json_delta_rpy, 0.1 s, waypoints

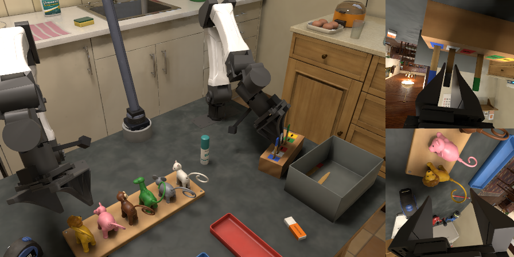R 324 -299 125, 53 3 -85, 59 71 39, 75. L 383 269 88, 77 27 -57, -33 94 0, 17. Camera 852 -360 637, -68 47 -56, 57 82 0

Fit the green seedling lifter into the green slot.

{"right": {"position": {"x": 0.1, "y": 0.0, "z": 0.1}}, "left": {"position": {"x": -19.8, "y": -6.5, "z": 16.3}, "rotation": {"roll": 0.0, "pitch": 0.0, "yaw": 0.3}}}
